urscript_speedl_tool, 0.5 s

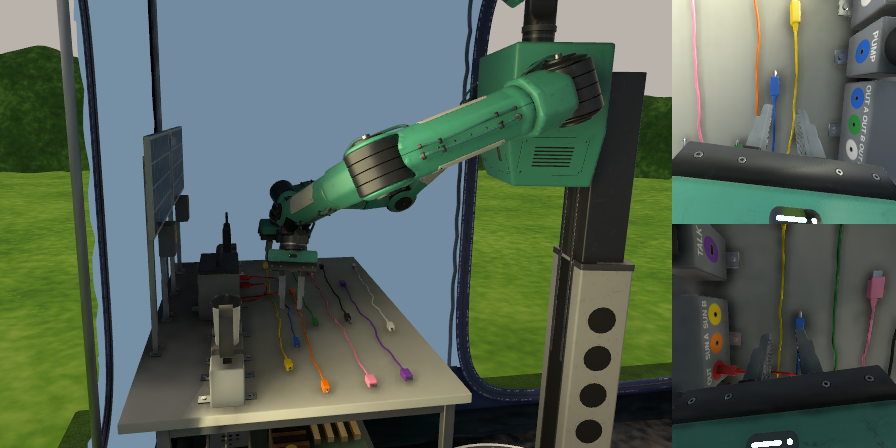R -179 425 1577, -18 94 29, 92 6 38, 28. L -95 424 1169, -2 94 -34, -100 -4 -5, 28. Base. Camera 509, 0 20 98, 100 -2 0

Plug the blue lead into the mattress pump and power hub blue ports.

speedl(in_tool([-0.002, 0.029, 0.004, -0.22, 0.09, 0.30]), a=5) # right
rq_move(191) # right
speedl(in_tool([0.053, -0.026, 0.042, 0.13, 0.06, -0.19]), a=5) # left
rq_move(191) # left
set_base([0.000, 0.000, 0.000])
